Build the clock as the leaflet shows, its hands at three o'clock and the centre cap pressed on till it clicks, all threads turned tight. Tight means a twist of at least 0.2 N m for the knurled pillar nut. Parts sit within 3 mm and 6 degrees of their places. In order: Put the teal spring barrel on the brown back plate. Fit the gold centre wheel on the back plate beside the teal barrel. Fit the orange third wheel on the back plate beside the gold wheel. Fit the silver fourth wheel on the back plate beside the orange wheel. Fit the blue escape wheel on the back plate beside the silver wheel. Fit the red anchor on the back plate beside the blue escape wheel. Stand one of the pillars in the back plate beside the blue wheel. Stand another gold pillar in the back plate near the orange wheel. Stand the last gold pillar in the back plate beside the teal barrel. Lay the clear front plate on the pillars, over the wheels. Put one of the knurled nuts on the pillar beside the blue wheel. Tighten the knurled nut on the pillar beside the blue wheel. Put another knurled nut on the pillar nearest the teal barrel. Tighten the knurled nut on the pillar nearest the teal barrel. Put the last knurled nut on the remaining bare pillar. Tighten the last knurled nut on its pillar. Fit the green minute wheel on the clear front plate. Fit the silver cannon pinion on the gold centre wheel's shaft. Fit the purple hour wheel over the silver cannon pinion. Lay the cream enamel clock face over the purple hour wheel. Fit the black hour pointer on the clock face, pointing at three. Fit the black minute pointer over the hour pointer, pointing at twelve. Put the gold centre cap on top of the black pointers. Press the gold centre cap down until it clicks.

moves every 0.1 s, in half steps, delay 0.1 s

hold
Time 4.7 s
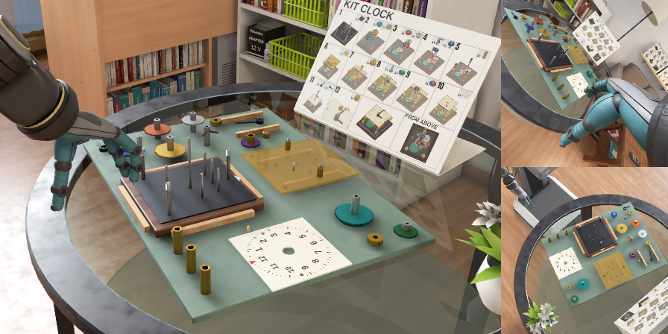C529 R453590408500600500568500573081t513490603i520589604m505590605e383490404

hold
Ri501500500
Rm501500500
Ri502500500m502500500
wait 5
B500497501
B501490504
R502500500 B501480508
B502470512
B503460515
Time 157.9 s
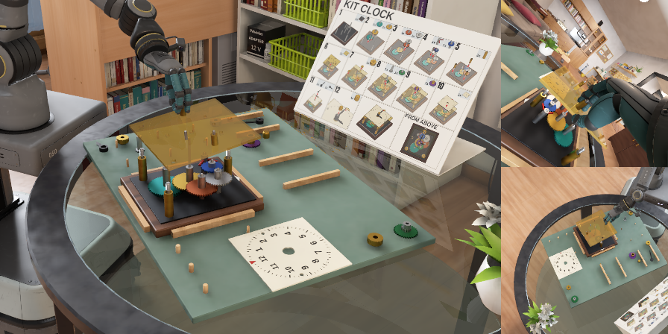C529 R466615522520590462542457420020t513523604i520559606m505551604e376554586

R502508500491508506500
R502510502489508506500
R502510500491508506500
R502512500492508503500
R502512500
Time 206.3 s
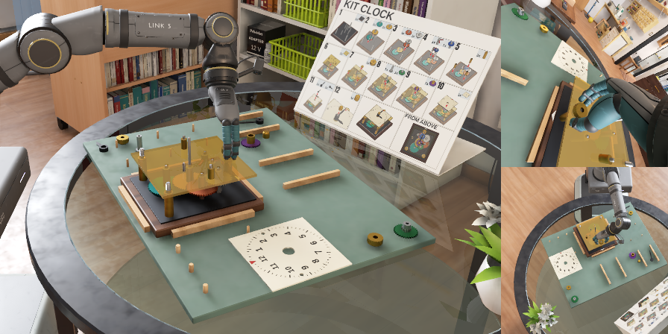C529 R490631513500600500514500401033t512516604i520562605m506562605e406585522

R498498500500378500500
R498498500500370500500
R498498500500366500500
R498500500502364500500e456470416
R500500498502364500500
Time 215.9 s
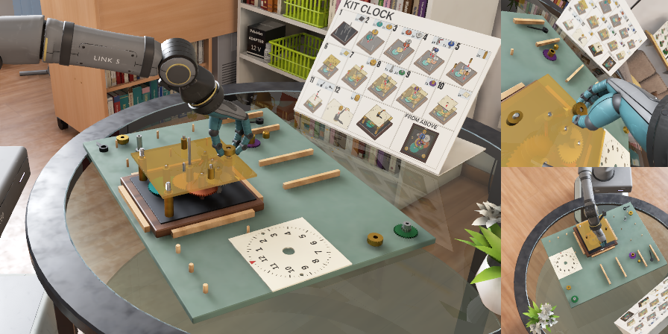C529 R489632513499600499595502530018t511523604i520554605m505554605e390570491

R498498498502634498500
R500496498502634498500m500493498e507486604
R500496500500634498500
R502498500498636498500
R502498500496636499500
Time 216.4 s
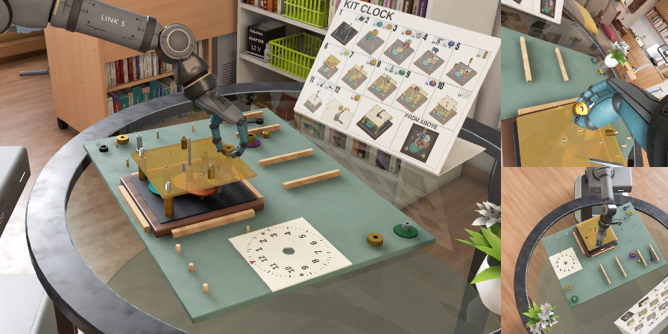C529 R489632513499600502579502439018t512524604i521554605m505555605e392567512

R502498500496630499500
R502498500496622501500
R500498500496600501500
R498498500498562500500
Rt506517495
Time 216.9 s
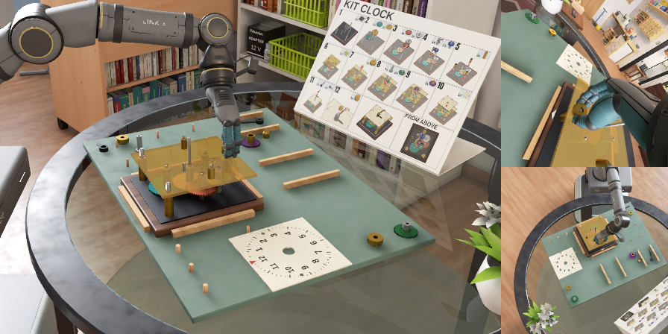C529 R489632513500600500515500401018t511523604i520553605m505554605e405582521

hold
hold
hold
Rt502510498i499495499m500497499
R500498500500502500500t500501500i500499500m500499500
Rt500499500i500501500m500501500
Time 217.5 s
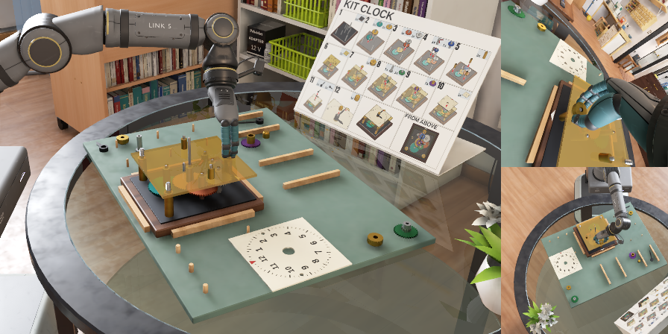C529 R489631513500600500508500400019t512523604i521554606m505554605e407586523

Rt500498500i500501500m500501500
Rt500498500i500502500m500502500
Rt500498500i500502500m500503500
Rt501495500i499507500m500507500
Rt501496500m500506500
Ri499504500m500503500
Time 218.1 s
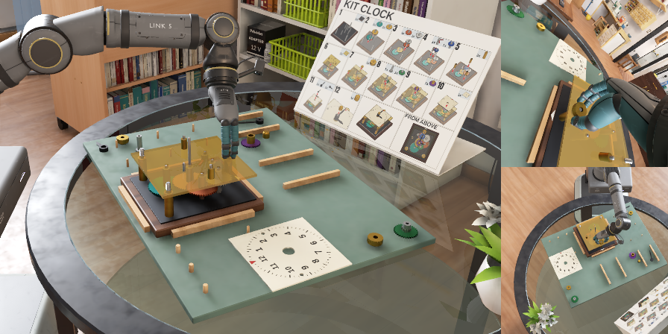C529 R489631513500600500508500400029t512518605i520560606m505560605e408587523

Rt500499500
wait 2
R502500498500482500500
R502500498500448500500
R500500498500414500500e433402462
R498498500500388500500
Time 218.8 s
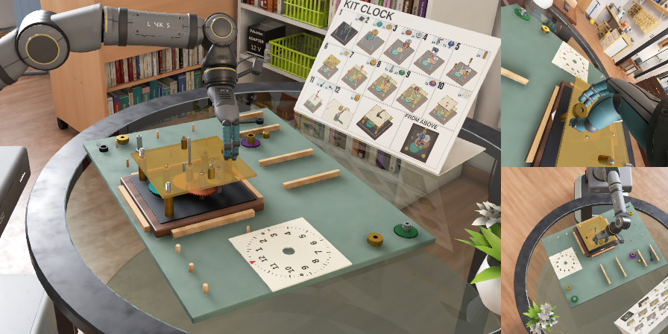C529 R490632512500600500523500403033t512516605i520562606m505562605e403578521

R496498503500376500500
R496498503500370500500
R498498500502368500500
R498500500502368500500
R500498498502368498500
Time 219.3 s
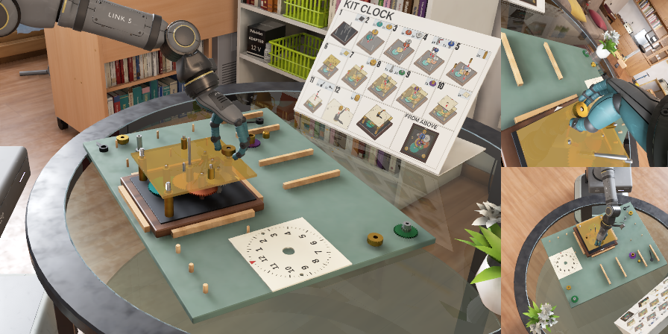C529 R489632513499600500586501449033t512516605i520562606m505562605e391566511

R502498498502368498500e498528379
R503496495502368498500
R503494495504368497500m500501500
R503494495504368499500
R503494495504368499500
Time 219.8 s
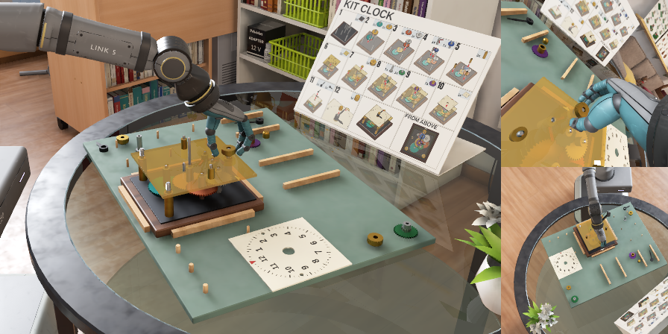C529 R489632513499600498591502541033t512516605i520562606m505562605e391572489

R503498495504376499500
R499502496504414501500
R497504496504454501500
hold
hold
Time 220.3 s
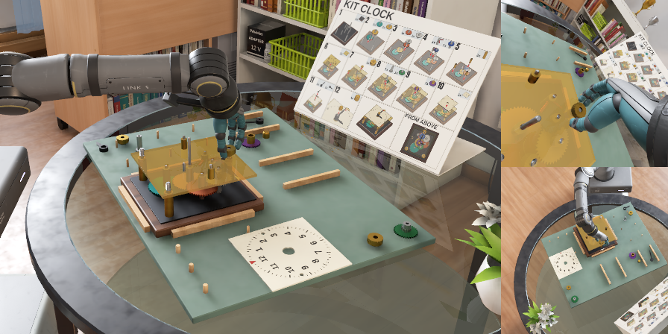C529 R489631513501600500538500593034t512516605i520562606m505562605e404592485

hold
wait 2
R502500500498500500500t500504500i500495500m500497500
Rt500505500i500493500m500495500
Rt500505500i500493500m500495500
Rt500505500i500493499m500495500
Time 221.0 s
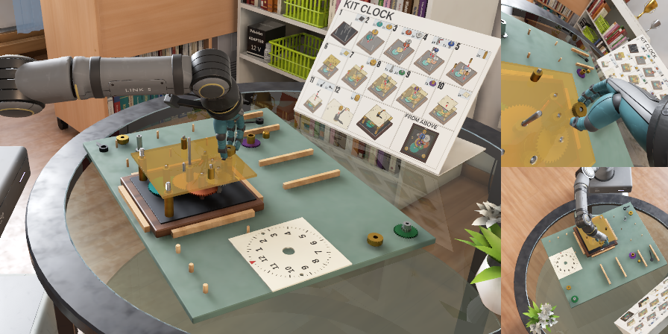C529 R490632513500600500537500593026t512519605i520557606m505559605e405592486

Rt500504500i500493499m500495500
R500498500500508500500t500499500i500498499m500495500
R500498500500544500500t500499500m500495500
R500498500500584500500t501506499i499496499m500499499
R498498500500614500500t501514497i499493499m500497498
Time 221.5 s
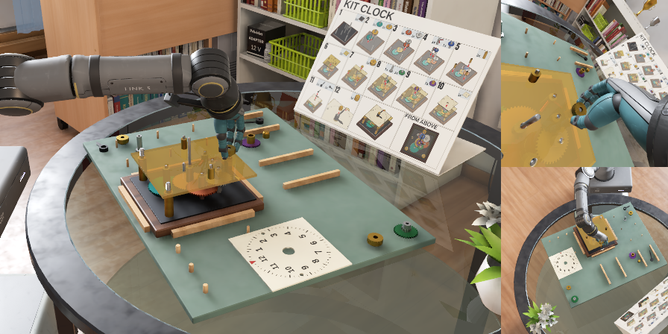C529 R490632513500600499543500590022t512520605i520555605m505554606e403590485

R498500498500628500500t502520494i499490497m500495497
R498502500502632500500t503520494m500493497
R498502500502632500500i498490497
R498500500502632498500m499492497e477442617
R500498500500632498500t505519494
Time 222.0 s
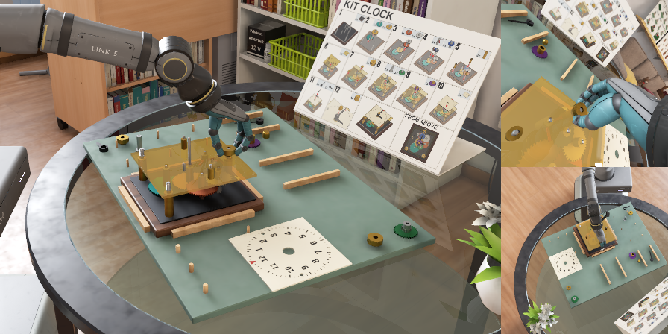C529 R489632513498600500599502516018t510523604i521553605m506554605e389566498

R500498500500634498500i498489497
R502498500498634498500
R502498500498634498500
R502498502496632499500
R500498502496626499500
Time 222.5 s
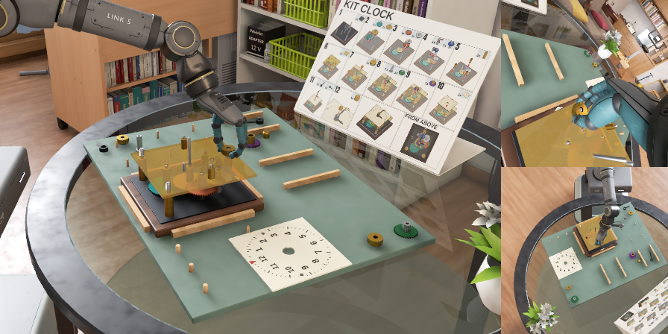C529 R489632512499600502569502428018t511523604i521553606m505553605e395570516

R502498502496618501500
R500498502498592500500t506519494
hold
R498500502500524500500
hold
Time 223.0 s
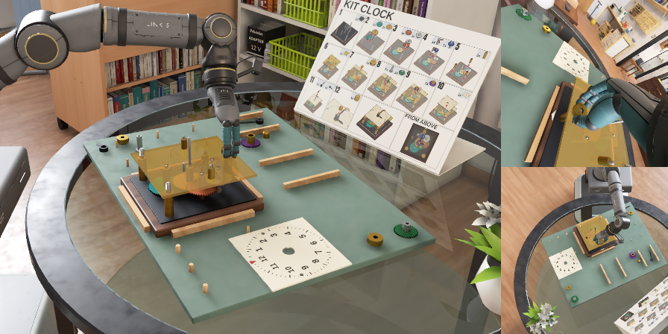C529 R490632512500600501509501400018t511522604i521552606m505553605e407587523

R500500502500502500500
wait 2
Rt504514496i498493497m500495498
R500498502t501504499i499498499m500499499
Rt500499500i500501500m500501500
Rt500499500i500501500m500501500
Rt500498500i500501500m500502500
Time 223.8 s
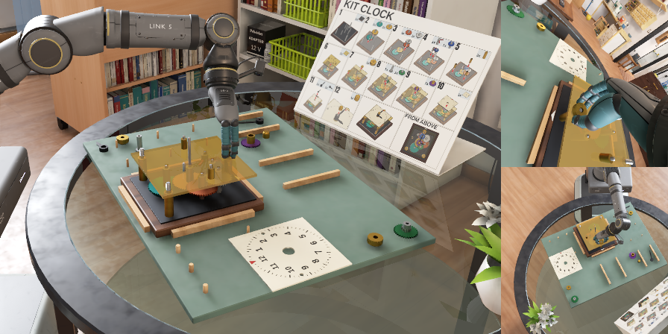C529 R489632513500600500508500400021t511521604i521554606m505555605e408587523

Rt500498500i500502500m500502500
Rt501494500i500508500m500506500
Rt501496500i500509499m500507500
Ri500505499m500505500
hold
Rt501500500m501500500
hold
R500500500500492500500
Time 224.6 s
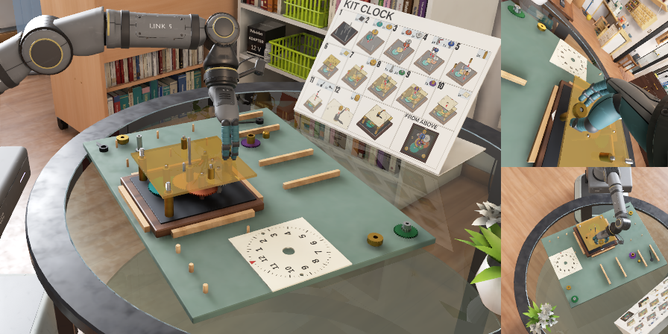C529 R489632513500600500508500400034t512516604i521563605m505562605e408587523

R502500498500460500500
R502498498500424500500e442408467
R500498498500396500500
R498498500500380500500
R496498503500372500500
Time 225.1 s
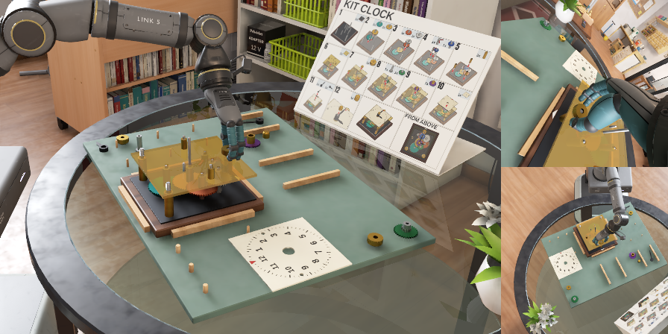C529 R490632512499600500541500409034t513516604i521563605m506562605e401576519

R496498501502370500500
R498498500502370500500
R500500498502370500500
R502500498502372498500e492518390
R503498495502372498500
